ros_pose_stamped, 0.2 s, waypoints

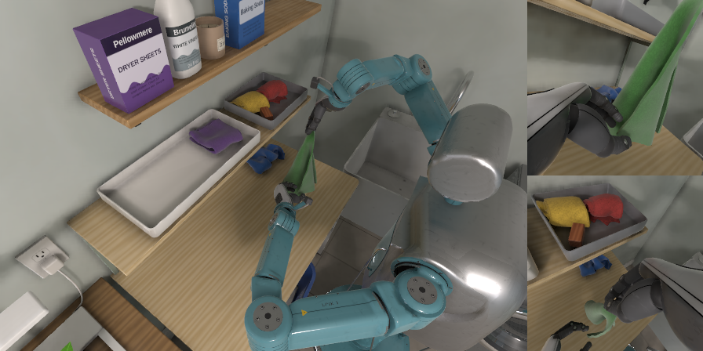R 486 -65 1222, 14 47 -87, 43 -82 -37, 0, tips 18 45 122, 21 54 124, 4 55 124. L 459 8 1016, -22 -82 -53, -96 27 -1, 26, tips 15 -26 124, 21 -67 126, 4 -68 126. Base. Camera 229 590 1787, 36 -56 -75, -82 -57 3
right_pose: {position: {x: 0.4856, y: -0.0653, z: 1.2224}, orientation: {x: -0.947, y: -0.200, z: -0.120, w: 0.220}}
right_gripper: {position: 0.0000}
right_thumb: {thumb_x: 0.0177, thumb_y: 0.0453, thumb_z: 0.1219}
right_index: {index_x: 0.0212, index_y: 0.0539, index_z: 0.1242}
right_middle: {middle_x: 0.0041, middle_y: 0.0550, middle_z: 0.1240}
left_pose: {position: {x: 0.4593, y: 0.0079, z: 1.0156}, orientation: {x: 0.528, y: -0.699, z: 0.296, w: 0.382}}
left_gripper: {position: 0.0264}
left_thumb: {thumb_x: 0.0154, thumb_y: -0.0261, thumb_z: 0.1244}
left_index: {index_x: 0.0209, index_y: -0.0670, index_z: 0.1257}
left_middle: {middle_x: 0.0043, middle_y: -0.0680, middle_z: 0.1257}
base: {forward: 0.0000, left: 0.0000, turn_left: 0.000}

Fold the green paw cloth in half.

right_pose: {position: {x: 0.4852, y: -0.0656, z: 1.2219}, orientation: {x: -0.947, y: -0.200, z: -0.120, w: 0.221}}
right_thumb: {thumb_x: 0.0171, thumb_y: 0.0566, thumb_z: 0.1169}
right_index: {index_x: 0.0203, index_y: 0.0443, index_z: 0.1202}
right_middle: {middle_x: 0.0049, middle_y: 0.0519, middle_z: 0.1222}
left_pose: {position: {x: 0.4550, y: -0.0077, z: 1.0091}, orientation: {x: 0.528, y: -0.698, z: 0.297, w: 0.381}}
left_gripper: {position: 0.0267}
left_thumb: {thumb_x: 0.0155, thumb_y: -0.0257, thumb_z: 0.1245}
left_index: {index_x: 0.0209, index_y: -0.0672, index_z: 0.1257}
left_middle: {middle_x: 0.0043, middle_y: -0.0679, middle_z: 0.1258}
base: {forward: 0.0000, left: 0.0006, turn_left: 0.000}
